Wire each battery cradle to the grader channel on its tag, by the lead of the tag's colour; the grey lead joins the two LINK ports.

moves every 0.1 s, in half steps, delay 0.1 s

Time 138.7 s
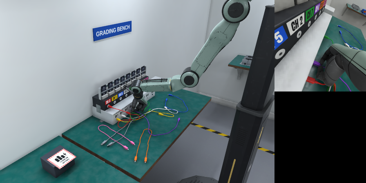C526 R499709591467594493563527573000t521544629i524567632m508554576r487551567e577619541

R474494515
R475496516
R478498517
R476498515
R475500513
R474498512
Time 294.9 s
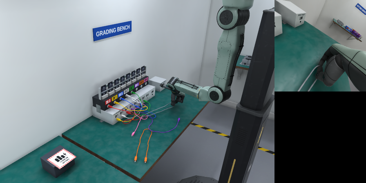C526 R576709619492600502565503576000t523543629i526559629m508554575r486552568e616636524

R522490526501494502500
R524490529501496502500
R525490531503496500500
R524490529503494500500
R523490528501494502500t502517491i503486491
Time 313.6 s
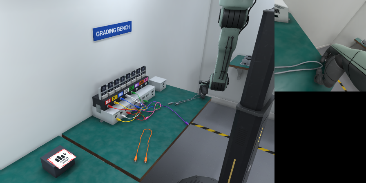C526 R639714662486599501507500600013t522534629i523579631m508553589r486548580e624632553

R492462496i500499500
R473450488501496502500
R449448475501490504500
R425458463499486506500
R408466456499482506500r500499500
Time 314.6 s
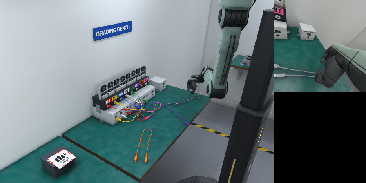C526 R606696646479598497483499599011t522535629i523577631m508553589r487548580e616636534

R407494455499480508500
R417502459499482508500
R431514467498486507500
R446526475499490506500
R462534483499492506500
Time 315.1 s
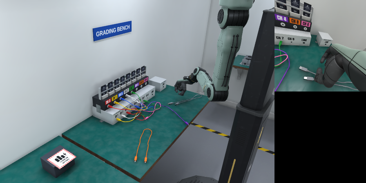C526 R582695635475596492466499594011t522535629i523577631m508553589r487548580e615637527

R480534490
R492526496500498503500
hold
hold
hold
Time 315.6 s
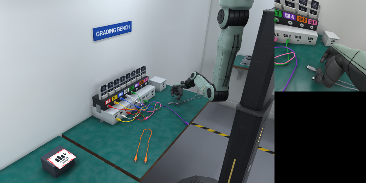C526 R577702632472596490463499593011t522535629i523577631m508553589r487548580e615637526

hold
R492500519
R484500539
R479500553
R477500557
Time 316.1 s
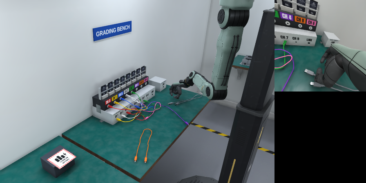C526 R574702637472596490463499593011t522535629i523577631m508553589r487548580e614636531

R480500547
R487498532
R494498515
R499498506
hold
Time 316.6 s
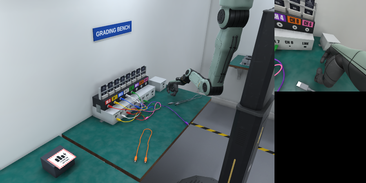C526 R570702647472596490463499593011t522535629i523577631m508553589r487548580e613635542

R500500500
R499502496
R500510477502502493500
R502520456504504489500
R500526440508506484500
R500532433507508480500
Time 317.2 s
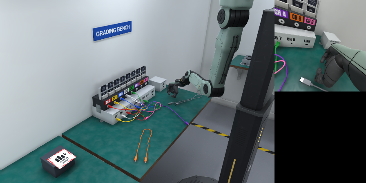C526 R571704642476597492464499593011t522535629i523577631m508553589r487548580e613636536

R501536444505508484500
R501538462504504489500
R501534482
R499526496500500500500t500502500i500498500
R500514500t500505500i501495500
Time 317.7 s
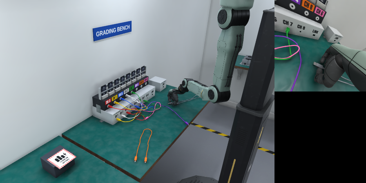C526 R572714630489599498469498595011t522535629i523577631m508553589r487548580e615636524

hold
Ri501495500
Ri500495500
Ri500495500
Ri500495500
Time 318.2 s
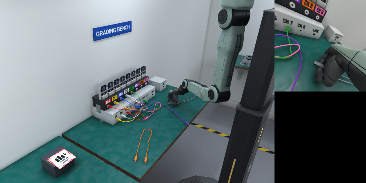C526 R572715630488599498469498595005t522538628i524571631m508553589r487548580e615636524

Rt500499500i500499500
Rt500504498i501495497m500500498r500501498
Rt501510496i502491495m500500496r500500496
Rt501513494i502488493
Rt501512495m500500496r500500496
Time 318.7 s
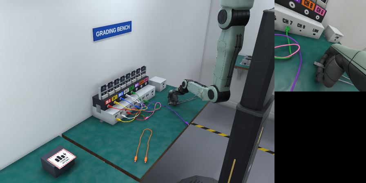C526 R572715630488599498469498595002t523539627i525568630m508553587r486549577e615637524

Rt501514495i502487494m500500496r500500497
Rm500500496r500500497
Ri503487493m500500496r500501497
R500506500
R500490500m500500497r500501497
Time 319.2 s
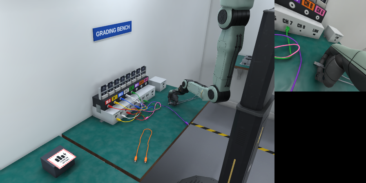C526 R572715630488599499469498595001t523540628i525568630m508553581r487549572e615636524

R499470506500502500500m500500497r500501497
R503452530498514501500t501511495i499488493m500501497
R508450554498526504500t501506497i498492496r500501498
R510458580498538507500t501505498i499493497r500502499
R512472596496548508500t501507497i501492496
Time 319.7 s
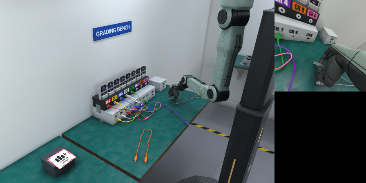C526 R572706636486599499479498598002t522540628i525568631m508554576r486550568e615637527

R511482599498552507500t501509496i502491494
R512488593499554506500t501511496i502489494
R511488589500552507500t501512495i502488493
R509490586502550506500t502513494i503487492
R505496584502546506500
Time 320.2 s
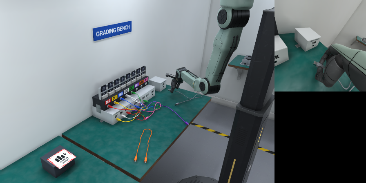C526 R575701663479598505527501596002t523540628i524568631m508554576r486552567e608634548

R501500579502540506500
R496508565502530503500
R491514552501522502500
R488516534503514500500
R489514518503508500500
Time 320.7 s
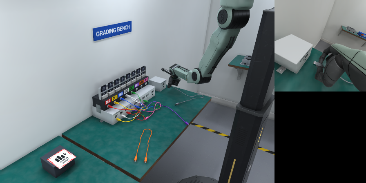C526 R575702683477596514558502582001t523540628i528567631m508554576r486552568e601626568

R494510505500504500500
Rt501509496i499490494m500500499
R500500500t501505498i498494497r500500499
hold
hold
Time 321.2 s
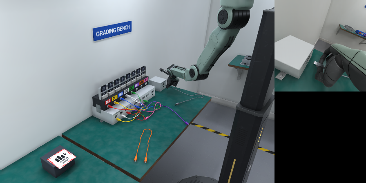C526 R574704685478596515561502579002t523540628i526568631m508554575r486552567e598624572

hold
R491512504499494498500
R481522512496490498500
R479518516496494498500r500500501
R482510513t501508497i501492496m500500501
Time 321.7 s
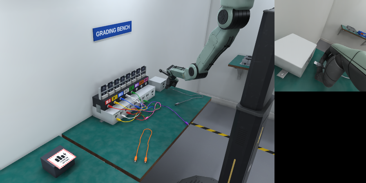C526 R572707686478597513558502582002t523540628i525568631m508554575r486552567e597622576

R487504510500498500500t501509496i502491495
R490500507t501505498i501494497
R494498505
R494498505t501506497i501494496
R494500505t501508497i501492496
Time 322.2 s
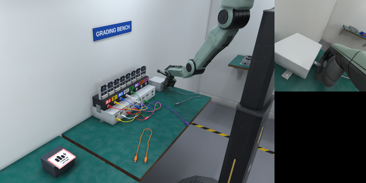C526 R569708689478597512557503582002t523539628i525568631m508554576r486552567e594618581

Rt501510496i501491495
Rt502511495i502490494
Rt502512494i502489493
Rt503514494i503487492
hold
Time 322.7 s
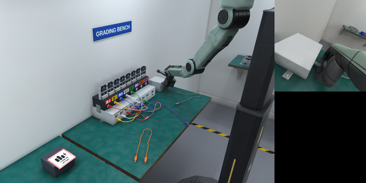C526 R568709689478597512557503582002t523539628i525568630m508554576r486552567e594618581

hold
hold
hold
hold
hold
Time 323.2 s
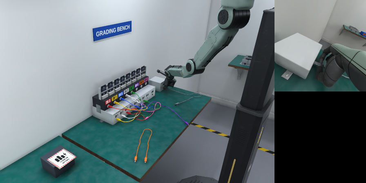C526 R568709689478597512557503582001t523540628i528567631m508554576r486552567e594618581

R495496504
R497496502
R503496498
R511496492
Rt503511495i499488493m500500499
R505500496t502507497i498492495r500500499
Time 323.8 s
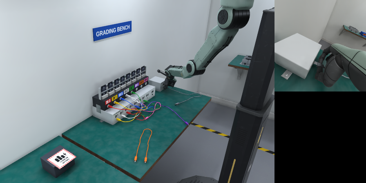C526 R569708688478597512557503582001t523540628i528567630m508554576r486552567e595619579

Rt502505498i498494496
Ri499494497
Ri500495497
Rr500500501
R500500500500498500500
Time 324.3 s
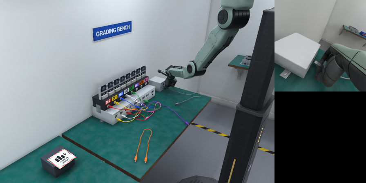C526 R570708688478597512557503582002t524540628i525568630m508554575r486552567e596620579

R497500502501484502500
R494502505501472504500
R494502505500480503500i501494497
R494500505
R492500506500498500500i501495498
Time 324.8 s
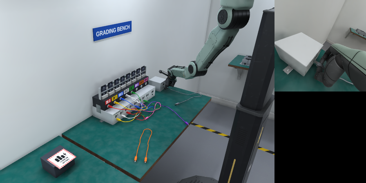C526 R569708689475596509545503589002t524540628i525568630m508554575r486552568e598620579

R492500506
Ri501494497
Rt501508497i502492496m500500501
Rt501509496i502491495
Rt501511495i502490494
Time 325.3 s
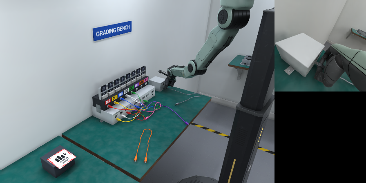C526 R568709690475596508544503590002t524540628i525568630m508554575r486552568e597619581

R500498500t501513494i502488493
R506498495i502487493
R512500489t501515494i502486493
R510500490t501511496i502490495m500500499
R505500496t500506498i501493497r500500499
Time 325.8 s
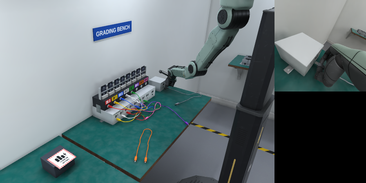C526 R569708689475596509544503590001t524540628i524567631m508554576r486552568e598620579

hold
hold
hold
R498500504507502510500
R495500506512504519500
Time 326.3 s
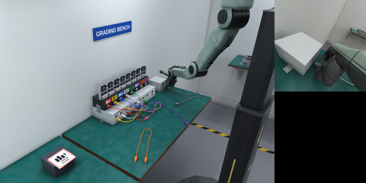C526 R569709688475596509544503590002t524540629i524568631m508554575r486552567e598621578

R495500506508502514500t500507497r500500501
R493500508
R492502506
R492500506
hold
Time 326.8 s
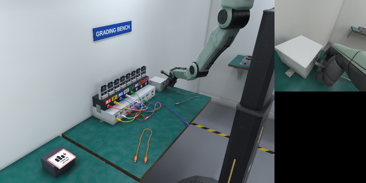C526 R568709690467593514545502589002t523540629i524568631m508554575r486552567e599621578

Rt502509496i502491495m500500501
Rt502510495i502489494
Rt502512495i502488493
R497498502t502514494i503486492
R505498496t502515493
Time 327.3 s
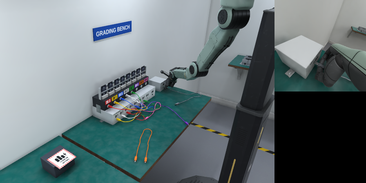C526 R568709690467593514545502589001t523540628i524568631m508554576r486552568e599621578

R510496490
R510498490t502512494i501487492
R505500496t501508497i499491495m500500499r500500499
Rt501506498i498493496
hold
